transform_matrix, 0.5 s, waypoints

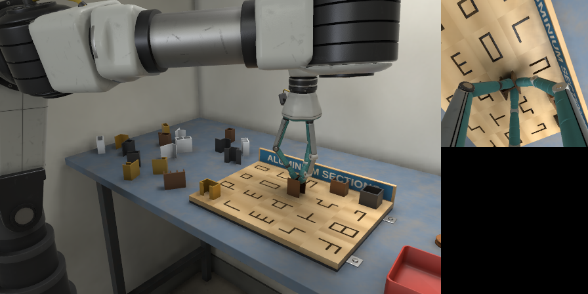R 517 -324 857, 1 -2 -100, 58 -82 2, 2, tips 0 -6 199, 7 4 200, -6 4 200. Base. Camera -139 -729 1217, 66 67 -35, 71 -71 -2
matrix: 0.817 0.577 0.007 0.517 0.577 -0.817 -0.019 -0.324 -0.005 0.019 -1.000 0.857; gripper: 0.002; thumb: 0.000 -0.006 0.199; index: 0.007 0.004 0.200; middle: -0.006 0.004 0.200
base: 0.000 0.000 0.000

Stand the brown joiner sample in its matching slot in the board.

matrix: 0.817 0.577 0.007 0.517 0.577 -0.817 -0.018 -0.324 -0.005 0.019 -1.000 0.847; gripper: 0.000; thumb: 0.000 0.002 0.196; index: -0.005 -0.004 0.195; middle: 0.005 -0.002 0.195
